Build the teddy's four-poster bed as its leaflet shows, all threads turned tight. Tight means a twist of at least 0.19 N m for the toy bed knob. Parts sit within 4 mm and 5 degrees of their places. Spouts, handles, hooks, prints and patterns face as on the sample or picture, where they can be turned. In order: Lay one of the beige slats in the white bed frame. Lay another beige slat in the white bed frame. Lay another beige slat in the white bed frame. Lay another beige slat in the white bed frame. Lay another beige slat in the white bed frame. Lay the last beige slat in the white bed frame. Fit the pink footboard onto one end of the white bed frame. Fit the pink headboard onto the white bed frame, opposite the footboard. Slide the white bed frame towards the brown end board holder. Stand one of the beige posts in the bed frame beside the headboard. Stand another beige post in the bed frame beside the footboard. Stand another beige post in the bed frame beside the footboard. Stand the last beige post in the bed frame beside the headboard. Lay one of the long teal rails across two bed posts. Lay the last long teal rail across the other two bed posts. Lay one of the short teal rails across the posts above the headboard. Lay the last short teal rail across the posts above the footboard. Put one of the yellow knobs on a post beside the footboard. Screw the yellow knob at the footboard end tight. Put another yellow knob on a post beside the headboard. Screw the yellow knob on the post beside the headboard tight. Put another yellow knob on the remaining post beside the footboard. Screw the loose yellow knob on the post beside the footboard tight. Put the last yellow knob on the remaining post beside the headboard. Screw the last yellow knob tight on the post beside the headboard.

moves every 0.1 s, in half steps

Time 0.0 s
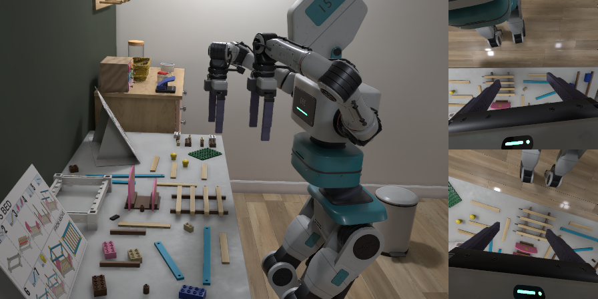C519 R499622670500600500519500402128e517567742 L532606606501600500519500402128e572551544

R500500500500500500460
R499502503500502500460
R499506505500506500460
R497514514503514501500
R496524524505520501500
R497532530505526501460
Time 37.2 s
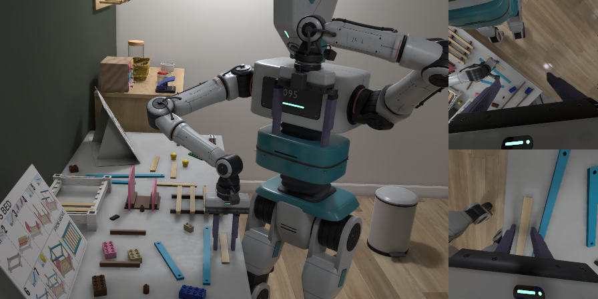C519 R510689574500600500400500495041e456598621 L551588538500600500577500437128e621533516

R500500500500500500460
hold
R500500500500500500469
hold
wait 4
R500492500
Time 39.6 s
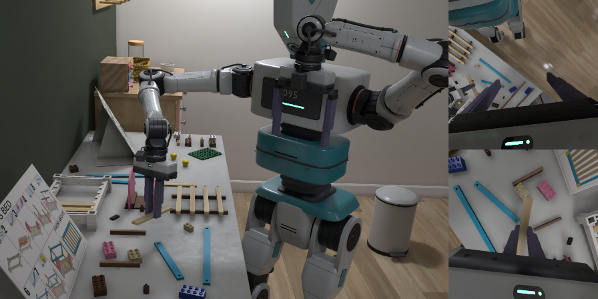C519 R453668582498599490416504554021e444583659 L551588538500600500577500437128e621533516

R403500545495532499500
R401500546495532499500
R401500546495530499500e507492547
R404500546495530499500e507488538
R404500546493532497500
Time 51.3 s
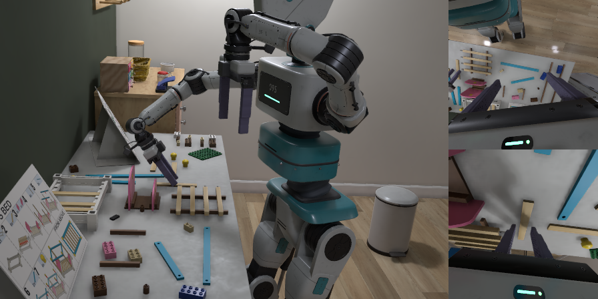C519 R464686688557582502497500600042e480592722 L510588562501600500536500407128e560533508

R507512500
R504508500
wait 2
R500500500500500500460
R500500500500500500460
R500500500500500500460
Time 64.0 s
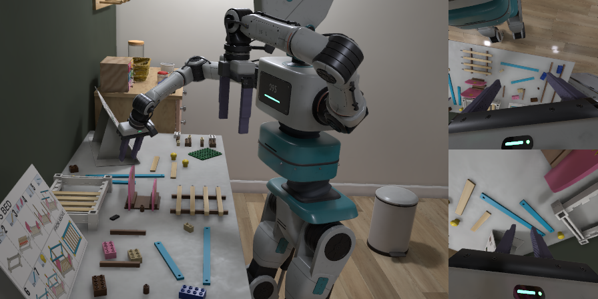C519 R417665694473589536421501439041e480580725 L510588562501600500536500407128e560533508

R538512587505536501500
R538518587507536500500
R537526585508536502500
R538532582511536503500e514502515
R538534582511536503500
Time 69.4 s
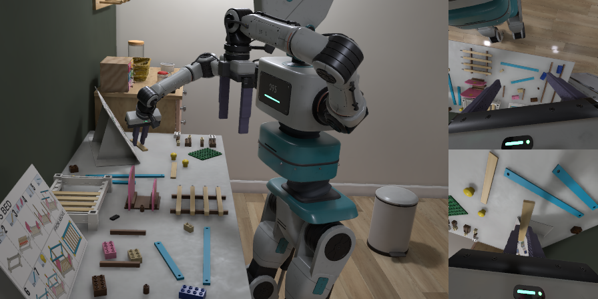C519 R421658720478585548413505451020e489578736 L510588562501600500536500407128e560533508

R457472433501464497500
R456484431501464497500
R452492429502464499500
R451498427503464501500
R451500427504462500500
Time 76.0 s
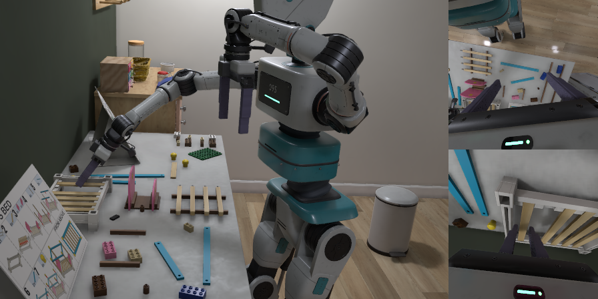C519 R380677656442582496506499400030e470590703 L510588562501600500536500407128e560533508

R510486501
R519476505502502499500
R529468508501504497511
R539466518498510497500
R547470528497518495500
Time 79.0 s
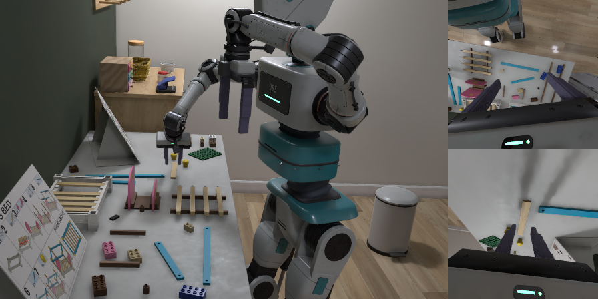C519 R458678721496582557400500494041e493585739 L510588562501600500536500407128e560533508

hold
hold
R500500500
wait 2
R499504503
R500510507
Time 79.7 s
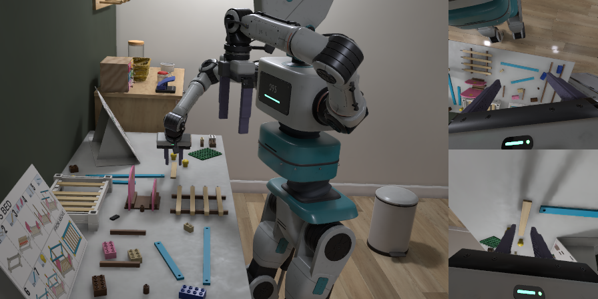C519 R459678722497582557400500494041e493585739 L510588562501600500536500407128e560533508

R501518513
R499524517
R499526517
R499524517
R500522516
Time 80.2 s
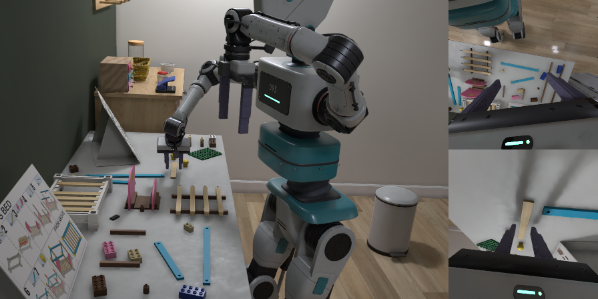C519 R459685726497582557400500494041e494586739 L510588562501600500536500407128e560533508

R500518512
R499512510
R499506505e495498496
hold
R499500498
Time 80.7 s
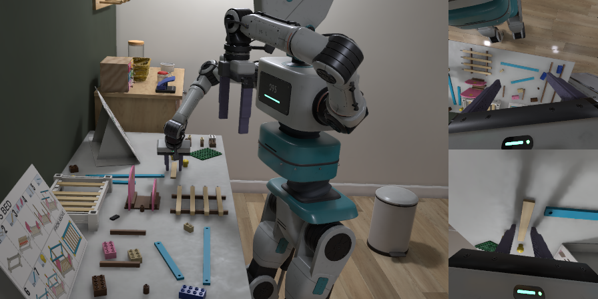C519 R459687728497582557400500494041e493586739 L510588562501600500536500407128e560533508

hold
R500500500500500500460
R500500500500500500460
R500500500500500500460
hold
R500500500500500500477
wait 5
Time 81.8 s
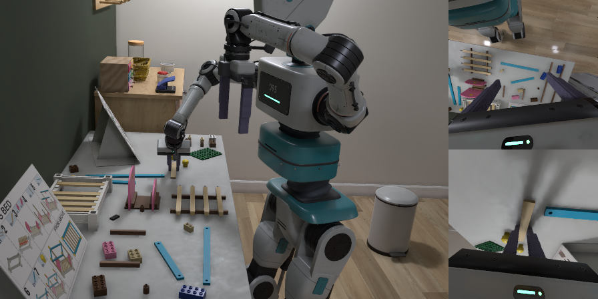C519 R459687728497582557400500494020e493586739 L510588562501600500536500407128e560533508

R500494500
R500486500
R499472498
R493462497500498500500
R480460491498492501500
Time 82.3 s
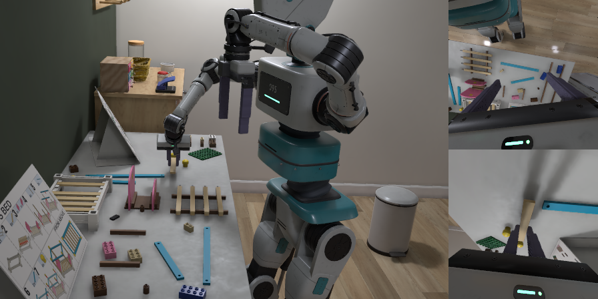C519 R457681727496582557400500492020e495584741 L510588562501600500536500407128e560533508

R464464480496486500500
R444470469493476500500
R427480457491470501500
R420484453492466502500
R419486451491464501500
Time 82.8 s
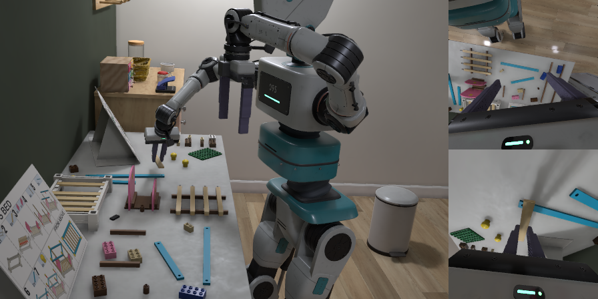C519 R440674717482586548405498467020e493583739 L510588562501600500536500407128e560533508

R419486451489464502500
R418486449488466503500e481492484
R418484449489466502500e481488484
R420484448489464502500
R421486450489464502500
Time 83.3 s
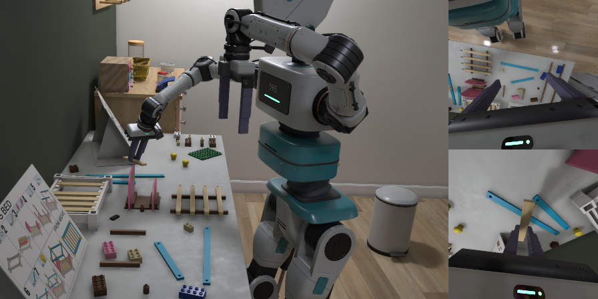C519 R418670703468590531421493439020e487582734 L510588562501600500536500407128e560533508

R421486450489464502500
R421484447491464505500
R425486445492464507500
R432488438494466509500
R438492432496466512500
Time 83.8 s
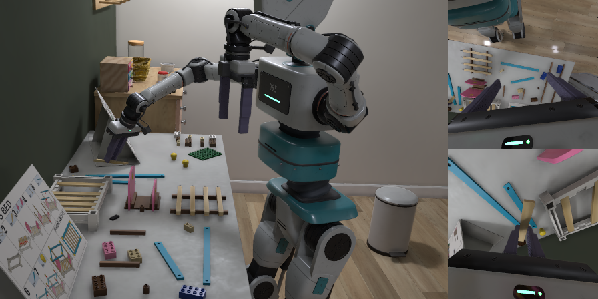C519 R399667690458590514443486419020e481582727 L510588562501600500536500407128e560533508

R444494424497466514500
R450496418498466513500e477502465
R454496416498466513500e478502464
R455496415498466515500e477506462
R455500415498466515500
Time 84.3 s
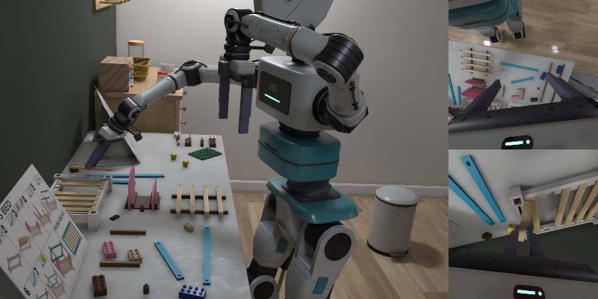C519 R385666665445583494477478405020e475584717 L510588562501600500536500407128e560533508

R458498415498466515500
R470500420498468513500
R484504430498472513500
R497512448499478510500
R505518466500484507500
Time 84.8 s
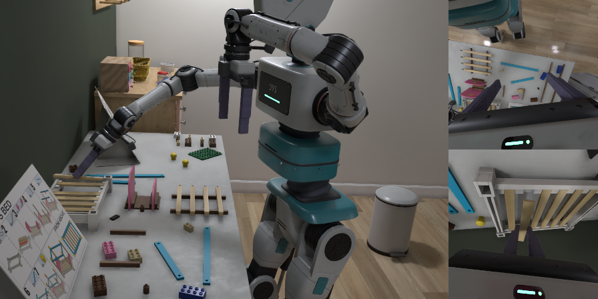C519 R379667648440577479503476403020e471587709 L510588562501600500536500407128e560533508

R507518481499492505500
R505516492
hold
hold
hold
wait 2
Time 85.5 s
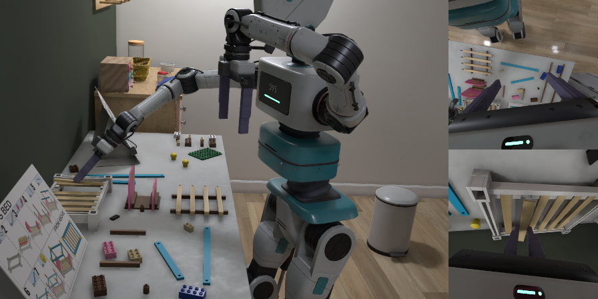C519 R380670645439576477507476403020e471589709 L510588562501600500536500407128e560533508

R498504501
R498508501
R499512498
R499514498
R500514500
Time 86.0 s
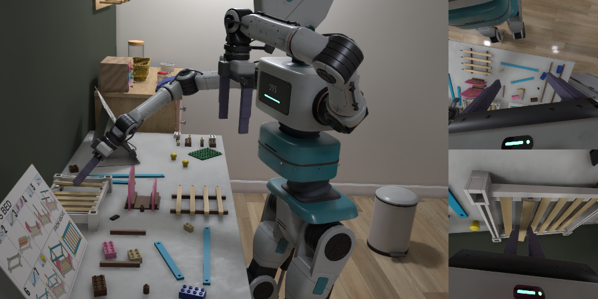C519 R380673645439576477507476403020e471590708 L510588562501600500536500407128e560533508

R503512501
R504508500
R504506500499500498500
R503506501500500496500
R500508500500500493500
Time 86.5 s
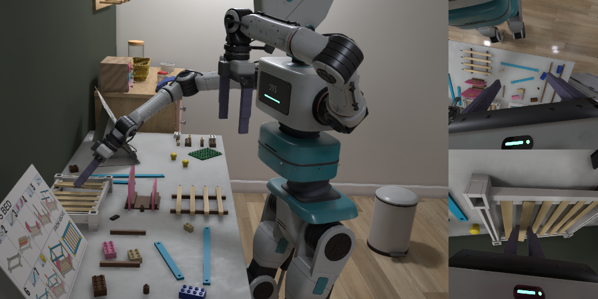C519 R380675646440576477506475403020e471591707 L510588562501600500536500407128e560533508

R499506498500498493500
R498504501500500493500
hold
R499500503502500499500
R499502503504498500500
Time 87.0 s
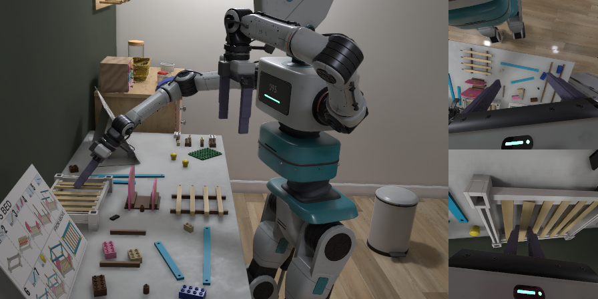C519 R380676646444579477506476403020e471591705 L510588562501600500536500407128e560533508

R498502501509500499500
R499502503514500501500
R501502502517500501500
R500504500522500501500
R499504498523500503500
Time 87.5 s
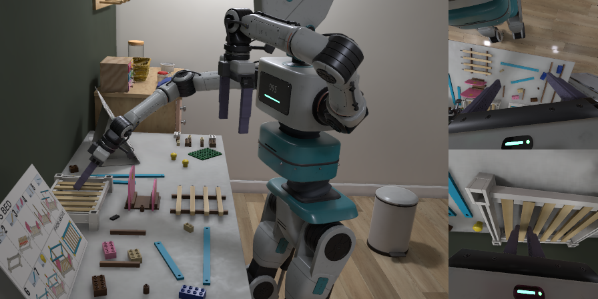C519 R380677646443582490506492401020e469590700 L510588562501600500536500407128e560533508

R499502498518500503500
R500502500513500502500
hold
R502500499502500499500
hold
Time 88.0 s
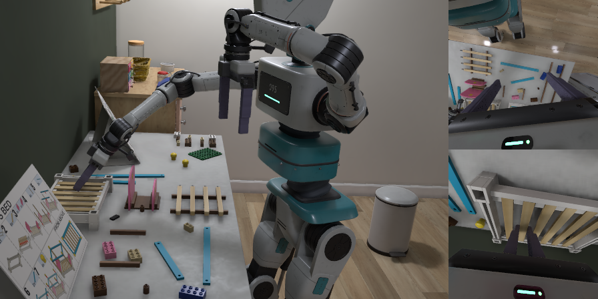C519 R380677646443582496506500400020e468590696 L510588562501600500536500407128e560533508

hold
hold
hold
R500500500500500500510
hold
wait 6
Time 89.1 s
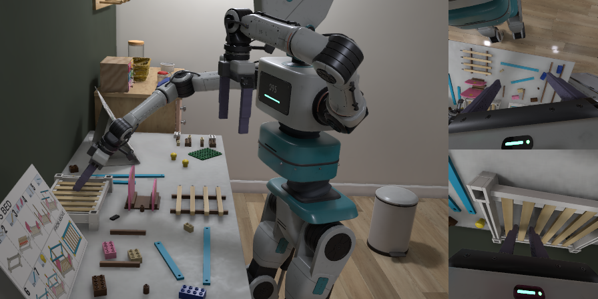C519 R380677646443582496506500400030e468590696 L510588562501600500536500407128e560533508

R504496500
R510488501
R518474503500502500500
R527464502499504498496
R538458501498510497500
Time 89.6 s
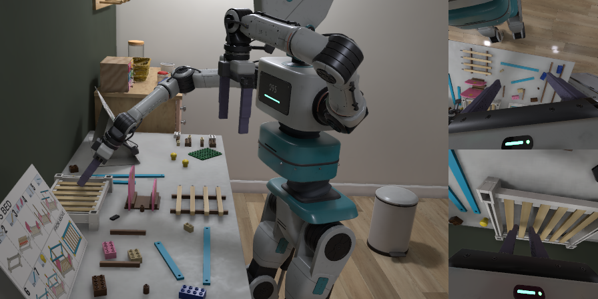C519 R385671646443582497504499400030e468587700 L510588562501600500536500407128e560533508

R547458500496518493500
R553460498495526491500
R556464499494532490500
R558466500494534490500
R557466498492534491500
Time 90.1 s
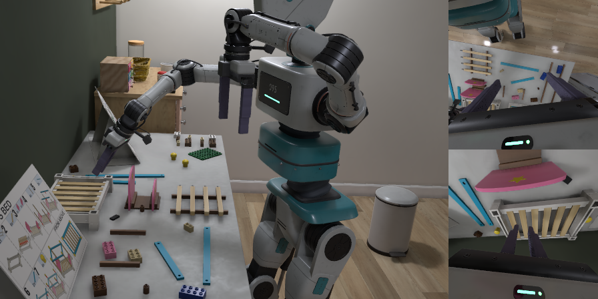C519 R400660646450586506477494403026e469581704 L510588562501600500536500407128e560533508

R557466498491534489500e499478498 Le500500500
R557466498493534488500
R559466497493534488500
R560468494494534490500
R559470497494534490500
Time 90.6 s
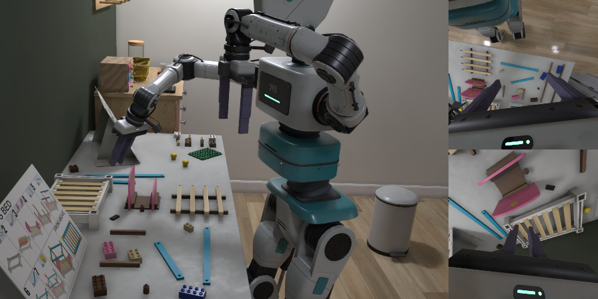C519 R416651645462591514447491416026e469576704 L510588562501600500536500407128e560533508

R561472496494534490500
R562480498495536491500
R565488496498536492500
R568494496498536492500
R566498497500536493500
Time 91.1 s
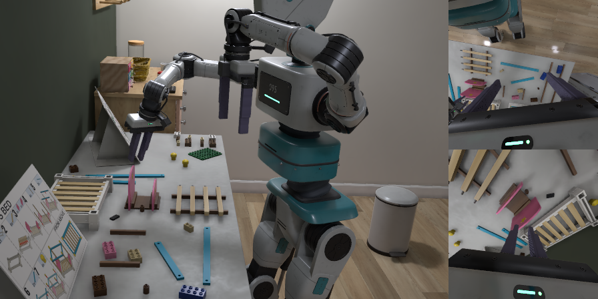C519 R434647644474594521421492439026e468574703 L510588562501600500536500407128e560533508

R564504498501536495500
R563508497501536495500
R550520498501536495500
R535534500501536495500
R522548501502536496500
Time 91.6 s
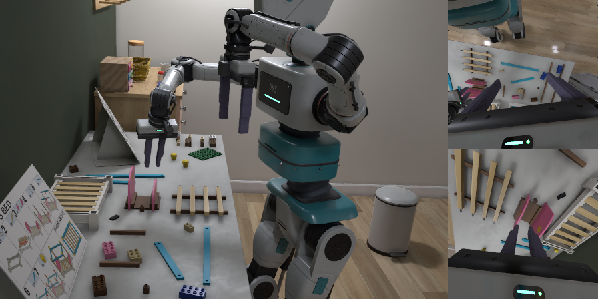C519 R447653644487595529405497469026e467577698 L510588562501600500536500407128e560533508

R511558503503536498500
R505558501503532498500
R503550501503528498500e498518480
R503534501502518499500
R503520501502510499500
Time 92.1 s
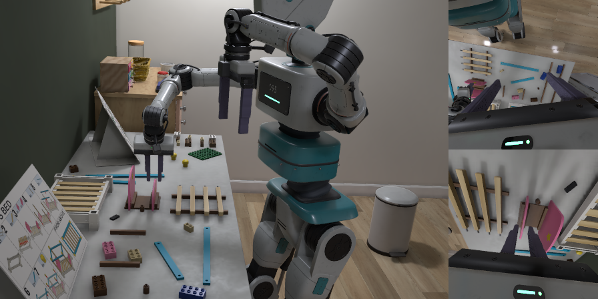C519 R448665644497594534400499492026e466584693 L510588562501600500536500407128e560533508

R502510499500506500500
hold
hold
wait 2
R498504501
R498510504
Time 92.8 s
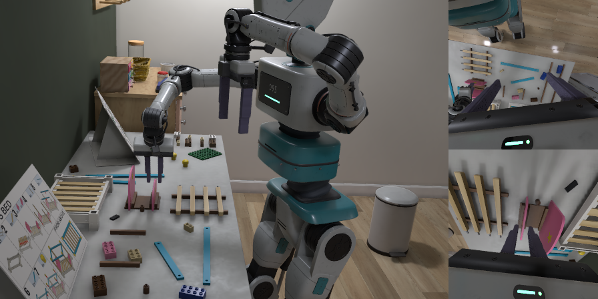C519 R448666644498594534400499495026e466585692 L510588562501600500536500407128e560533508

R498520508
R499526510
R500528512501500497500
R499526510
R500522507
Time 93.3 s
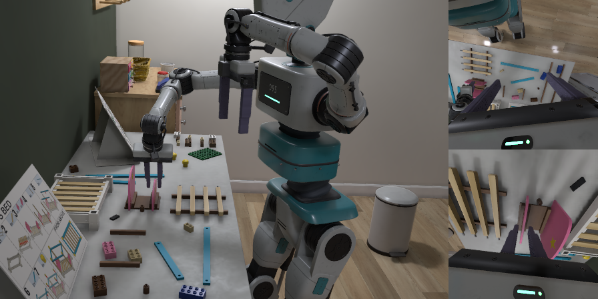C519 R448673647499594534400501495026e467587693 L510588562501600500536500407128e560533508

R500518507
R500514504
R499508503
R500504500
hold
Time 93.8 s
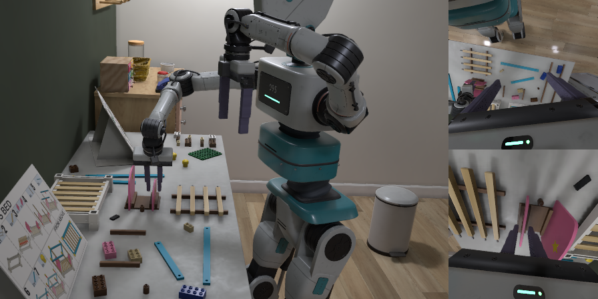C519 R448676648499594534400500495026e467589694 L510588562501600500536500407128e560533508

R500500500
R500500500500498500473
hold
hold
hold
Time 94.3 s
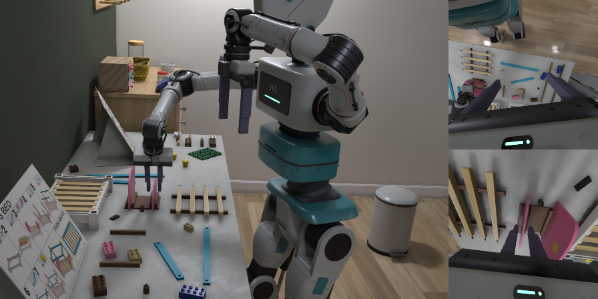C519 R448676648498594534400500494026e467589694 L510588562501600500536500407128e560533508

hold
hold
hold
hold
R500492500
R500484500
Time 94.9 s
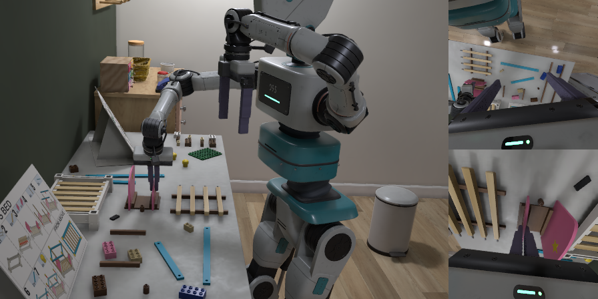C519 R448675648498594534400500494005e467589694 L510588562501600500536500407128e560533508

R500470500
R498458501
R492448502500496500500
R483440503500490500500
R472436508501482497500
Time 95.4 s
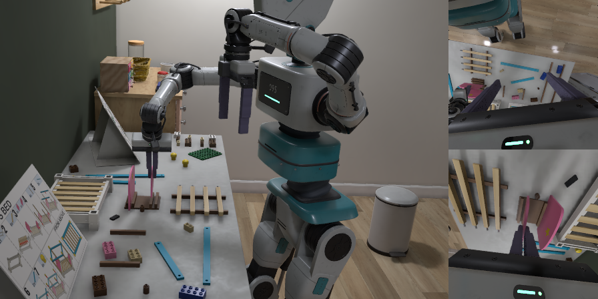C519 R445662648496594534401500489005e467583696 L510588562501600500536500407128e560533508

R461434509500474496500
R452432513500468496500
R447432513500464496500
R446434514500464496500
R444440513501464497500
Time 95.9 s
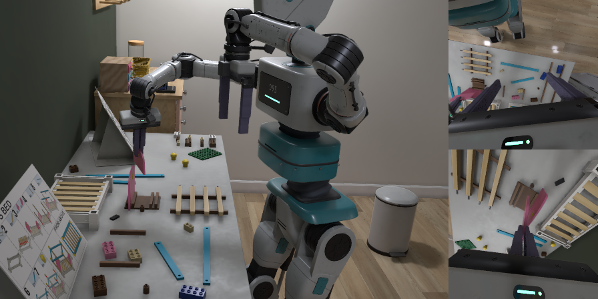C519 R432644652491595531409504459005e467574700 L510588562501600500536500407128e560533508

R444454513501462497500
R446470514501462497500
R446484514501464497500
R446494514502464499500
R446498514503462498500
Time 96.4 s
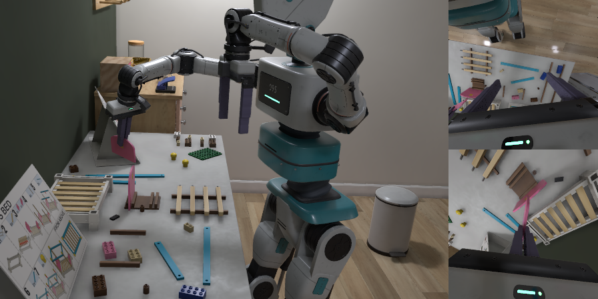C519 R417638655483595527429507430005e468571701 L510588562501600500536500407128e560533508

R446500514503462498500
R444500513504464500500
R446502514504464500500
R447508513504462500500
R446514514504462500500
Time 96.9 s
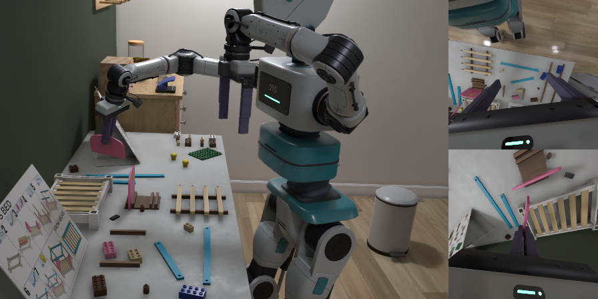C519 R402639659476594524457512410005e468571700 L510588562501600500536500407128e560533508

R444526513507464500500
R446536512507464500500
R446544512507464500500
R446548514507464500500
R449550512505464501500
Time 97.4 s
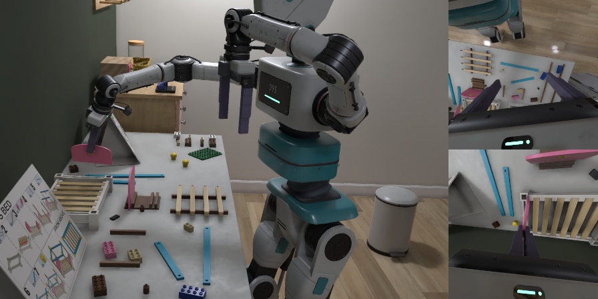C519 R387650663469593521489518402005e466576696 L510588562501600500536500407128e560533508

R452550510505468501500
R463546508505476501500
R475542506504482502500
R488530503
R496520500
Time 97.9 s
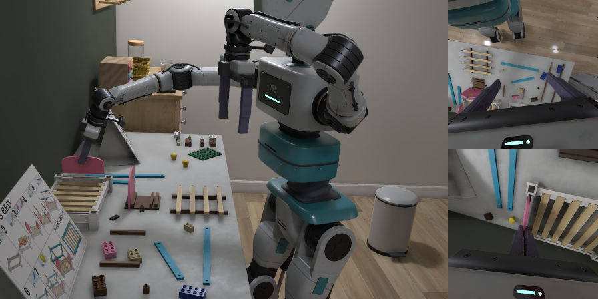C519 R380661665465592518506521402005e466583692 L510588562501600500536500407128e560533508

R499508498500500500500
hold
hold
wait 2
R500502500
R500506500503500501500
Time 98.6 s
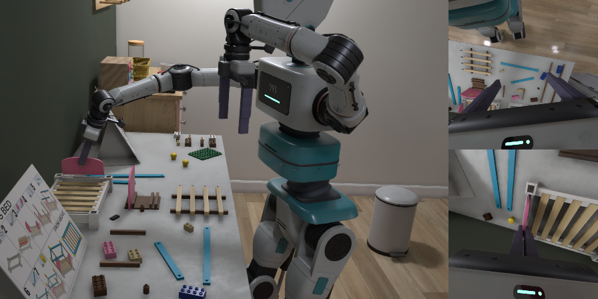C519 R380662665465592518506521403005e466583691 L510588562501600500536500407128e560533508

R501510497504500500500
R501510497504500500500
R502510499503500501500
R500510500
R500508500
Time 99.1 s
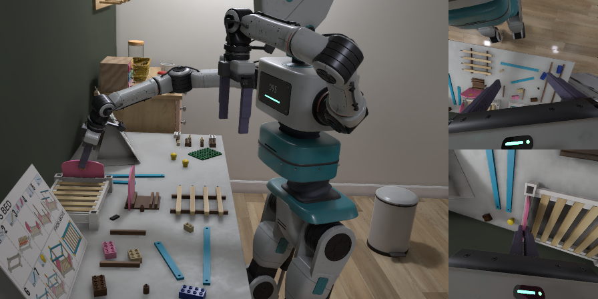C519 R380664664464591521505524403005e466585689 L510588562501600500536500407128e560533508

R501504497
R501506497
hold
R499506498
R499506498496500500500
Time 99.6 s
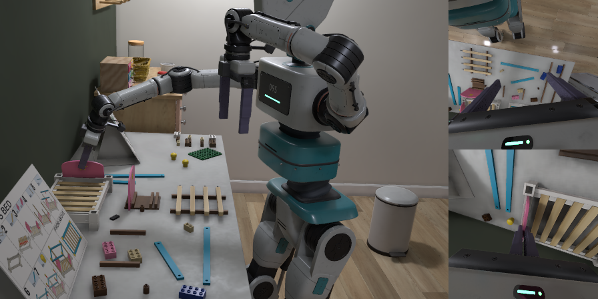C519 R380664664465591521506524403005e466585688 L510588562501600500536500407128e560533508

R499506503488500500500
R499502505478500499500
R501502509476500498500
R501502509477500497500
R500504507481500500500
